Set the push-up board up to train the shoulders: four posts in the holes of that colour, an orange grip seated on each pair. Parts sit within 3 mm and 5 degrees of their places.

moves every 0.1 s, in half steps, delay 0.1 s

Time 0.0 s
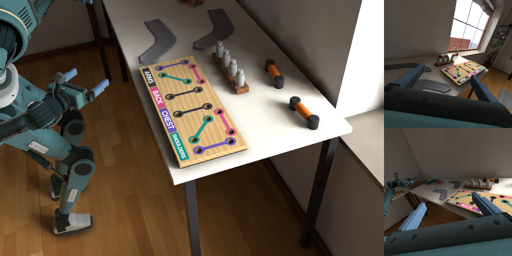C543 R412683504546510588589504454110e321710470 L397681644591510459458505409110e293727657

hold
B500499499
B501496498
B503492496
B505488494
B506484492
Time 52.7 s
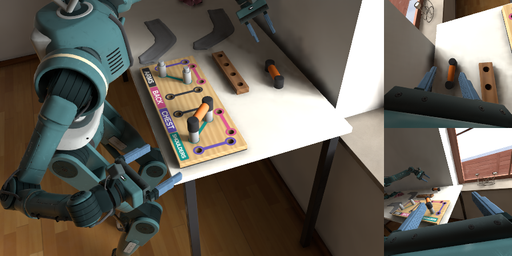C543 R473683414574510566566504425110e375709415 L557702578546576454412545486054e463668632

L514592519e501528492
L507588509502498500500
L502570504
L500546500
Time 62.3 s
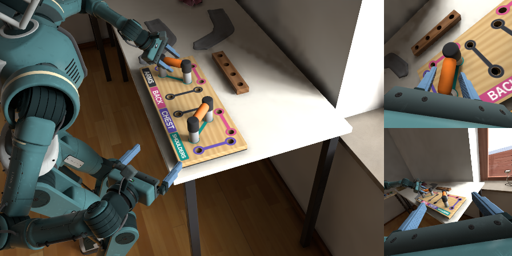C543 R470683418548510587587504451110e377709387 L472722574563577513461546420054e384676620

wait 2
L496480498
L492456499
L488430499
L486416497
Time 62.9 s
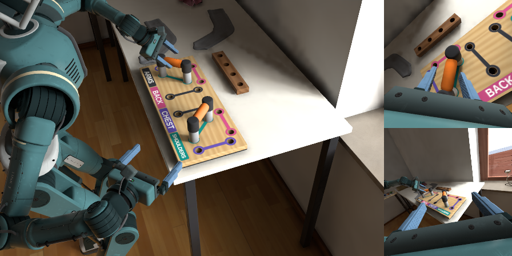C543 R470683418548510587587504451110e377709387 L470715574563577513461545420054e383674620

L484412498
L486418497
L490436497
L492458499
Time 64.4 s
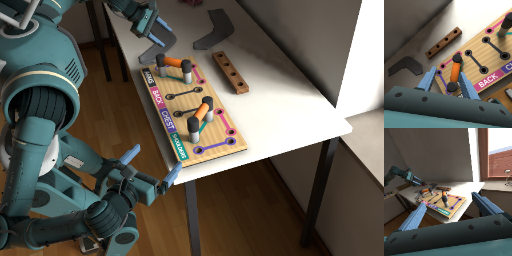C543 R470683418548510587587504451110e377709387 L466693573563577513461545420054e384666622

done
